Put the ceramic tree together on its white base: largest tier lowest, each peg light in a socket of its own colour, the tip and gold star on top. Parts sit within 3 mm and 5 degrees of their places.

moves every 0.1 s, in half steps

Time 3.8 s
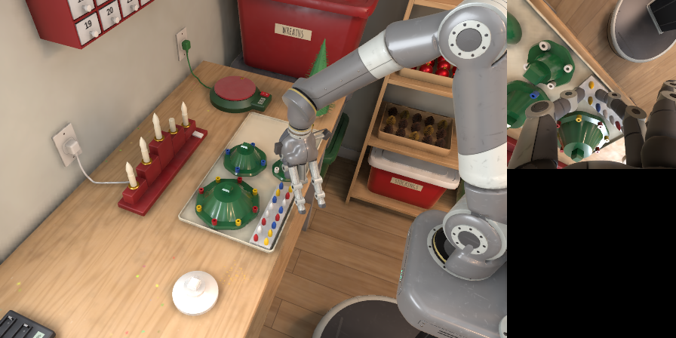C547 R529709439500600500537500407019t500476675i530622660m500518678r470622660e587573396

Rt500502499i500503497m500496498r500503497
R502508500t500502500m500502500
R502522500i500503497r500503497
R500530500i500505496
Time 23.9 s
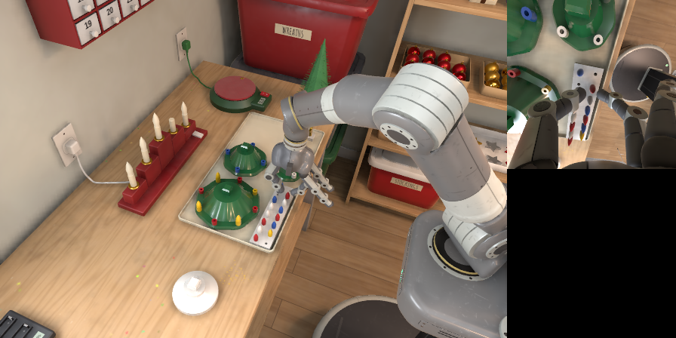C547 R526714433500600500597500476018t500478676i530618663m500519678r470622659e556585360

R506528500
R502514500
hold
R498500500
hold
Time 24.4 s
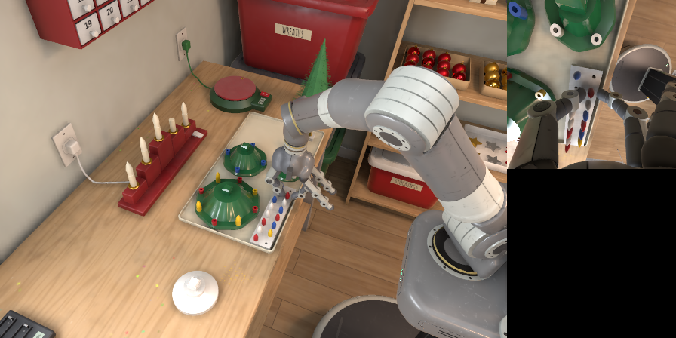C547 R527717433500600500597500476018t500478676i530624657m500519678r470623658e554587360

hold
hold
Rt500505500m500496500
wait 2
R500498500t500505500m500496500
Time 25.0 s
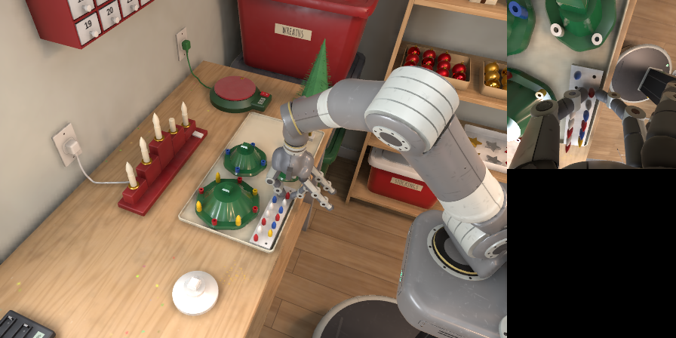C547 R526717433500600500597500476011t500482676i530624657m500516678r470623658e554587360

R500488500t500505500m500496500
R500478500t500501500m500499500
R500482500t500502499i500499501m500495498r500500499
R500494500t500505497i500495504m500490495r500496503
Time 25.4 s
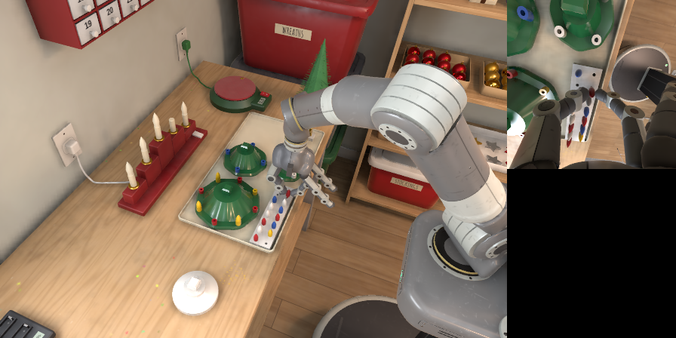C547 R527714433500600500597500476009t500483676i530624657m500516678r470623659e556585360

Rt500507497i500491508m500488495r500492506
Rr500492506
R498498500t500507497i500492506r500495504
R488486505i500492506r500498501
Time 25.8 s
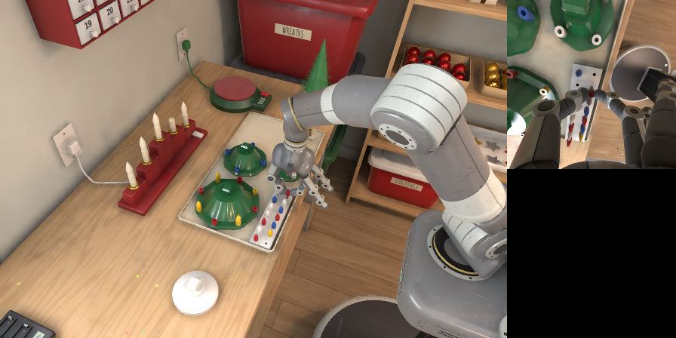C547 R526713433500600500597500476007t500484676i530616665m500514677r470609670e556585360

R473476511i500492506
R445476525500498500500i500492505r500500499
R424484534500496500500i500496503r500502499
R412492538500496500500
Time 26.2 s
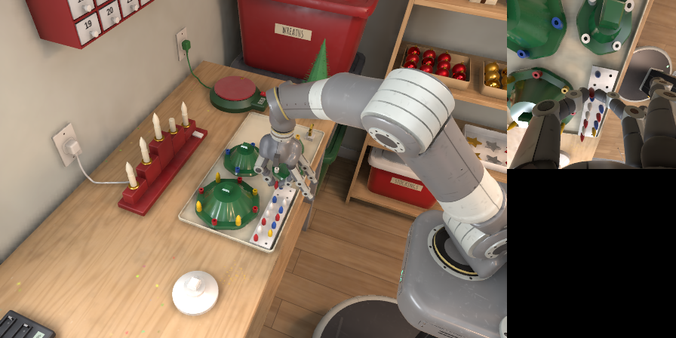C547 R515709438500600500597500477007t500484675i530606671m500514677r470604673e551589361

R412496536500496500500i500498501
R414496536500496500500i500501500
R418498534500496502500
R437498527
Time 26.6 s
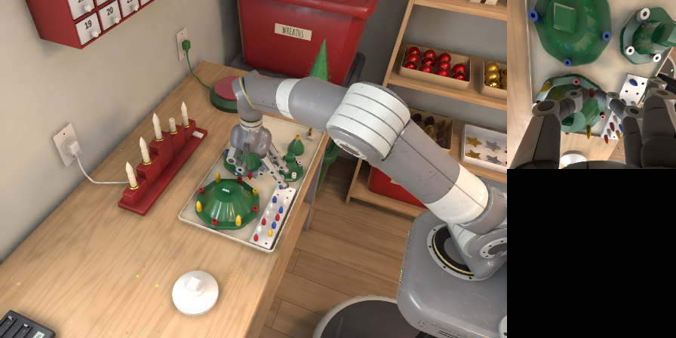C547 R496708446501600499598499480007t500484675i530605673m500514677r470607671e541599368

R459498518
R480498509
hold
hold
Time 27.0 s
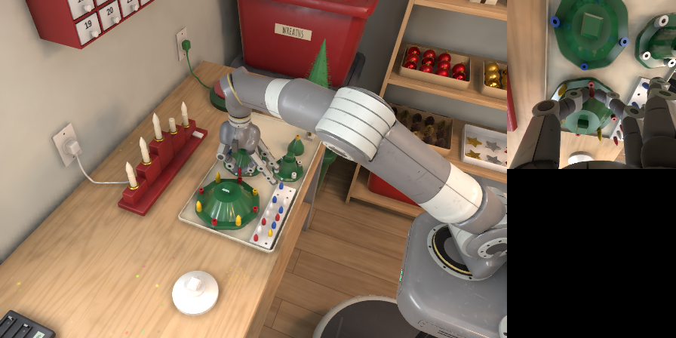C547 R491708448500600499598499480007t500484675i530607671m500514677r470607671e539602371

hold
hold
R500508500
R500516500
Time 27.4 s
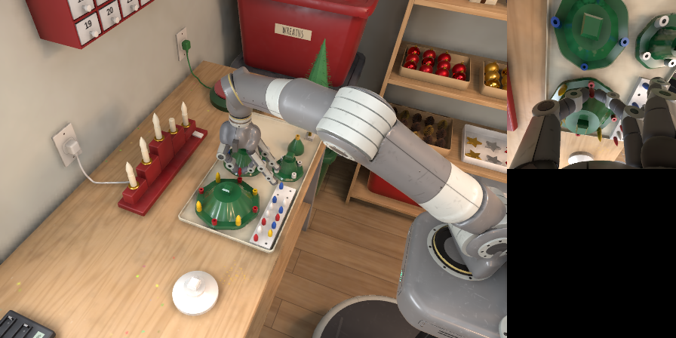C547 R491708448500600500598500480007t500484675i530607671m500514677r470607671e539602371

R500520500
R500518500
R500518500
R500516500
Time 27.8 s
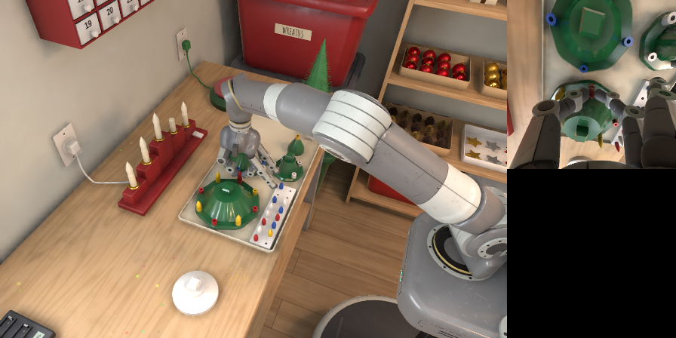C547 R491713448500600500598500480007t500484675i530607671m500514677r470607671e538604371

R500510500
hold
hold
Rt500504499i500501500m500494498
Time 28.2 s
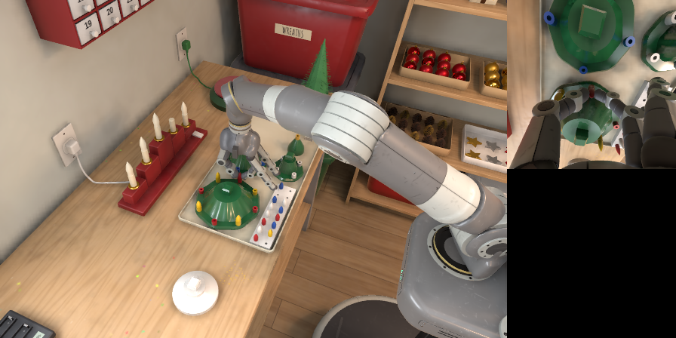C547 R491714448500600500598500480007t500484675i530607671m500514677r470607671e537605371

Rt500501500m500499500r500501500
Rt500498500m500502500
R500498500500498500500t500497500m500503500
R500486500t500496500i500499501m500504500r500501500
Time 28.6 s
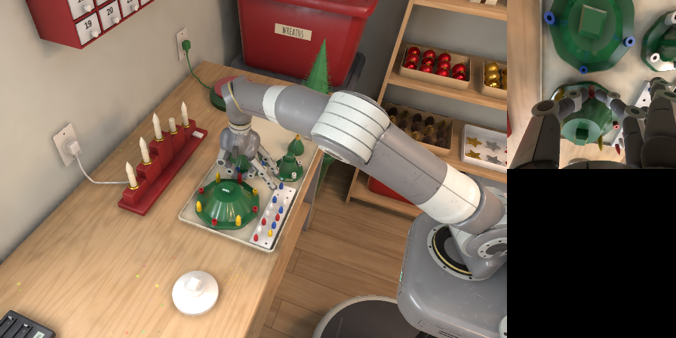C547 R491714448500600500598500481011t500483676i530607671m500516678r470607671e537604371

R504470498500496500500i500498502
R521450485500484500500t500497500i500506496r500506496
R541444470500470500500i500510493r500511492
R564466455500462500500t500498500i500513490r500511492
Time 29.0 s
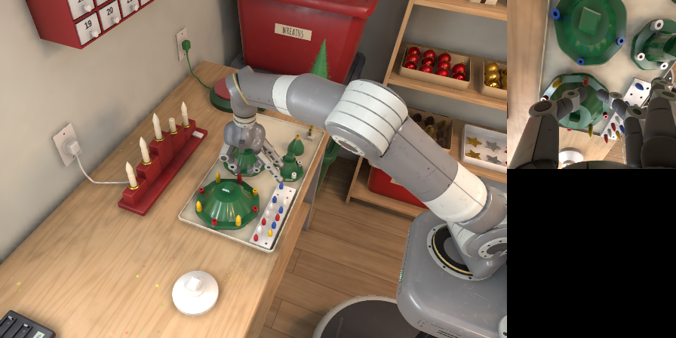C547 R495704445500600500600500493017t500479676i530611668m500519678r470612667e544596369

R579498444500460500500i500511491r500509493
R583520440500460498500i500509492r500507494
R579532444500462498500i500509492r500506495
R556544459500470498500i500508493m500501500
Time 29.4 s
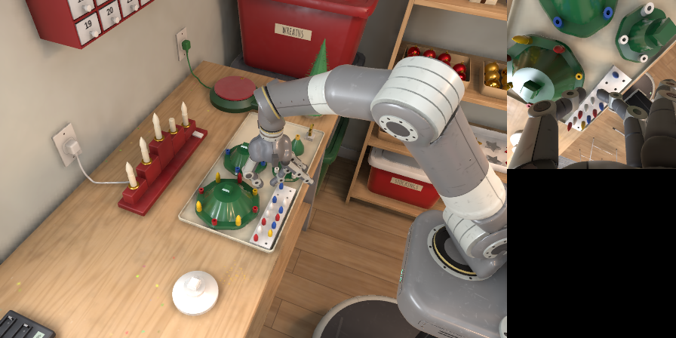C547 R512707433499600500597501523018t500478676i530619662m500519678r470622660e557584363

R533550474500480498500i500505496
R513544489500490498500i500505496
R506530498r500501499
R502514500i500501499
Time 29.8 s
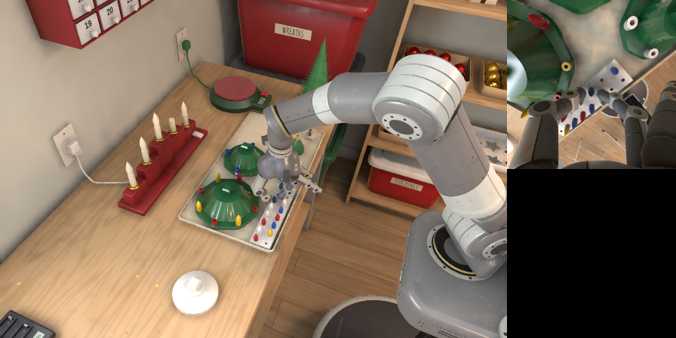C547 R517716429500600500595500533019t500478676i530624658m500520678r470624657e556584364

R500504500i500501499
hold
Ri500502498
Rt500504500m500496500
R500500500t500505500
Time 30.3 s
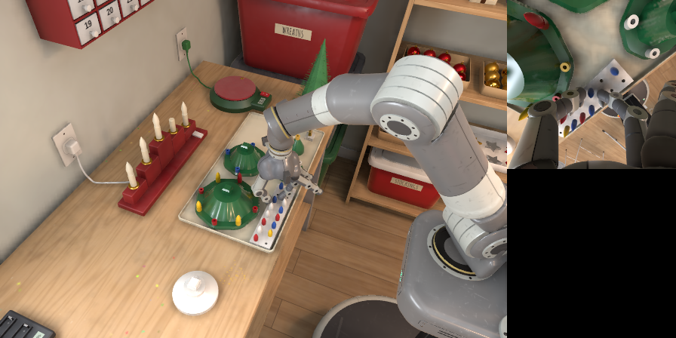C547 R517717429500600500595500532018t500478676i530623659m500520678r470625657e556585364

R500500500500498500500t500505500i500502498m500496500
Rt500505500m500495500
R500498500t500505500
R500488500t500501500m500499500
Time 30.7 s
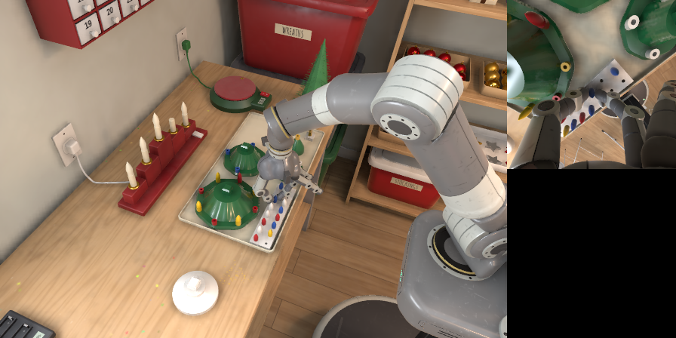C547 R517716429500600500594500533009t500484676i530622659m500516679r470625657e556584364

R500478500500502500500t500503499i500502498m500496498r500498501
R500482500t500505497i500499501m500491496r500495504
Rt500507497i500494505m500488495r500493506
Rt500507497i500491507r500492506
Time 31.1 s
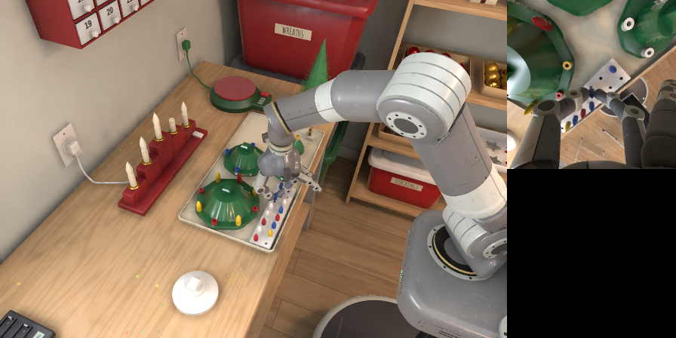C547 R517714429500600500595500532007t500484676i530619662m500515678r470620661e558583363

Rt500507497i500491507m500488496r500492506
R500496500i500492505r500492506
R500478504500502500500i500493505m500489496r500492505
R497460512500506500500i500494504r500492505
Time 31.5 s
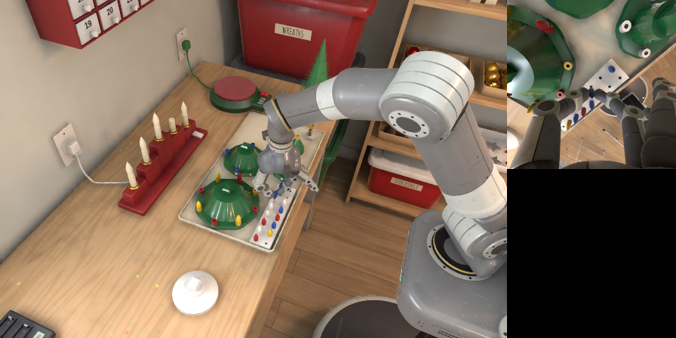C547 R517710430500600500595500531007t500484676i530609669m500515678r470610668e559582363

R490448537500510500500i500493504r500492505
R483448563500512500500i500497502r500492505
R476460581498514500500i500498501r500492505
R474472591498514500500i500497501r500492504
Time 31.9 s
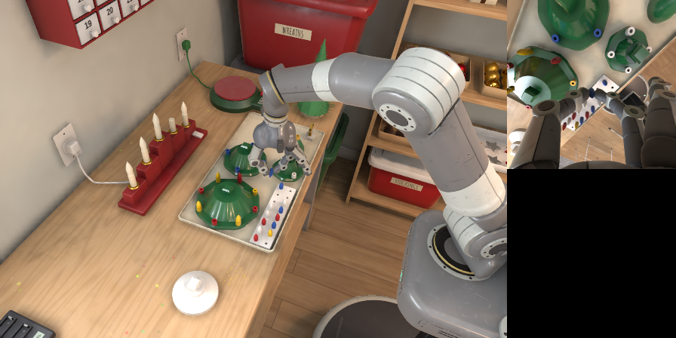C547 R513701442500600500597500523007t500484676i530605672m500515678r470602673e557584368

R475484593500514500500i500498501
R475488593500514500500i500497501
R475490593500514500500i500496502r500497501
R475492593502514502500
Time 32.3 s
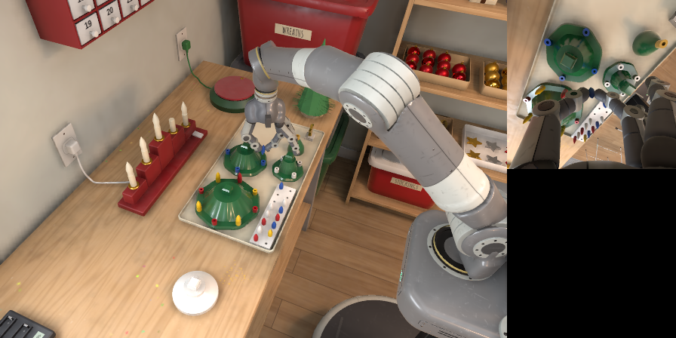C547 R507698465501600499599499511007t500484676i530600674m500515678r470595676e548593381

R475498593502514502500i500496502
R474506591502514502500
R476526583500514502500
R479542571500512502500
